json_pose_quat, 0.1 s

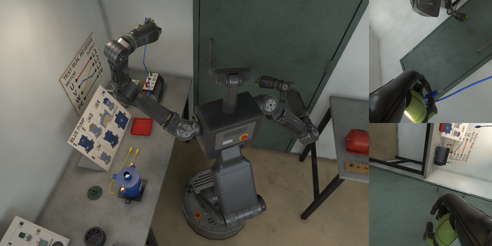R 361 -423 965, 82 -31 -48, 35 94 0, 8, tips 17 31 106, 18 64 108, 7 43 74, -10 41 66, -22 39 59. L 267 267 1598, 96 -28 -2, 28 96 6, 1, tips 18 -35 106, 19 -58 107, 7 -45 62, -10 -43 55, -22 -42 50. Base. Camera -693 441 2220, 58 -18 -80, -34 -94 -3
{"right": {"position": [0.361, -0.423, 0.965], "rotation": [0.503, 0.151, 0.846, -0.092], "gripper": 0.008, "thumb": [0.017, 0.031, 0.106], "index": [0.018, 0.064, 0.108], "middle": [0.007, 0.043, 0.074], "ring": [-0.010, 0.041, 0.066], "little": [-0.022, 0.039, 0.059]}, "left": {"position": [0.267, 0.267, 1.598], "rotation": [0.696, 0.125, 0.703, -0.078], "gripper": 0.001, "thumb": [0.018, -0.035, 0.106], "index": [0.019, -0.058, 0.107], "middle": [0.007, -0.045, 0.062], "ring": [-0.010, -0.043, 0.055], "little": [-0.022, -0.042, 0.050]}, "base": [0.000, 0.000, 0.000]}

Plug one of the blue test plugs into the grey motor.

{"right": {"rotation": [0.504, 0.151, 0.846, -0.092], "index": [0.017, 0.063, 0.108], "middle": [0.007, 0.043, 0.073], "ring": [-0.010, 0.041, 0.065], "little": [-0.021, 0.039, 0.060]}, "left": {"position": [0.266, 0.268, 1.598], "gripper": 0.000, "thumb": [0.018, -0.044, 0.102], "index": [0.021, -0.049, 0.101]}, "base": [0.015, -0.025, -0.105]}
